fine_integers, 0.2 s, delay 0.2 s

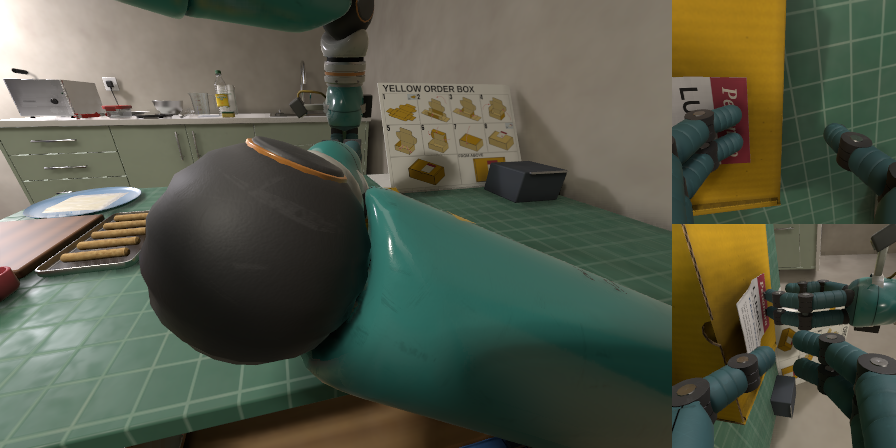R 497 -12 125, 97 -15 -20, 20 0 98, 12, tips 0 -15 145, 12 15 147, -12 14 146. L 648 -13 98, 16 0 -99, 99 -1 16, 61, tips 0 39 145, 12 -39 146, -12 -39 146. Base. Head 0 26. Camera 192 0 220, 90 0 -43, 0 -100 0
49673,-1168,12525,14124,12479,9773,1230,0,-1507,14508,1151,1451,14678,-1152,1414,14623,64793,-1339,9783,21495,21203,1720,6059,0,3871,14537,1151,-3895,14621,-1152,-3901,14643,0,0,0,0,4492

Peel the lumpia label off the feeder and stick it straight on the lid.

49372,-1168,12425,14129,12483,9772,1273,0,-1545,14521,1152,1462,14674,-1151,1425,14619,65634,-1125,8293,21286,21162,2196,4579,0,3891,14536,1151,-3807,14671,-1152,-2705,14743,19,-3,2,20,4478
